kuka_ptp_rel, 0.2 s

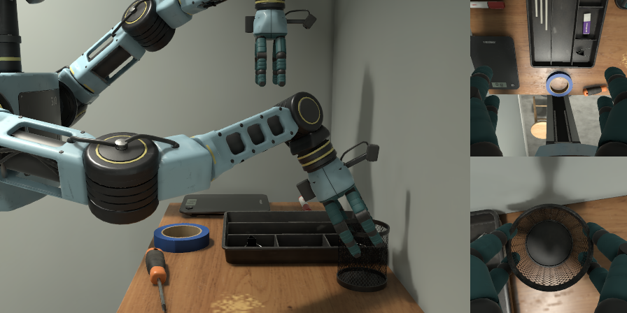R joints 75 21 -64 69 -134 83 -41, 681 -146 982, 50 -7 -86, -14 -99 0, 67, tips 19 -40 131, 19 43 131, -19 43 131, -19 -42 132. L joints 134 1 -130 37 -36 105 -62, 546 95 1230, 0 0 -100, 0 -100 0, 112, tips 19 66 131, 19 -66 131, -19 -66 131, -19 66 131. Torso joints 685. Camera 476 -940 1250, 0 99 -17, 100 0 -1

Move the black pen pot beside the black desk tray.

R: PTP_REL {A1 -0.06, A2 0.19, A3 0.02, A4 0.36, A5 0.02, A6 0.12, A7 0.11}
R: GRIP(52.4)
R: SET_thumb({thumb_x 0.0, thumb_y 1.1, thumb_z 0.0})
R: SET_index({index_x 0.0, index_y -1.6, index_z -0.5})
R: SET_middle({middle_x 0.0, middle_y -1.7, middle_z -0.5})
R: SET_ring({ring_x 0.0, ring_y 1.2, ring_z -0.5})
